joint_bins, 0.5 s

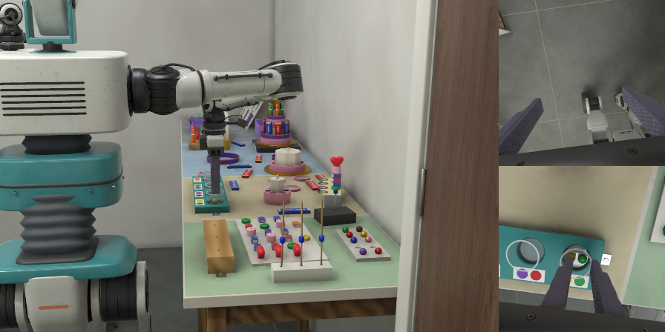R joints 103 78 -119 116 -95 75 -52, 370 -382 67, 0 0 -100, -100 1 0, 28. L joints 120 42 -95 106 -65 98 -115, 406 172 312, 0 0 -100, 0 -100 0, 128. Torso joints 374. Base. Camera -1308 -262 556, 96 -13 -24, -13 -99 0

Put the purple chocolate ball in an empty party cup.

138 172 138 149 125 153 107 55 128 128 128 128 128 128 128 255 128 128 128 128
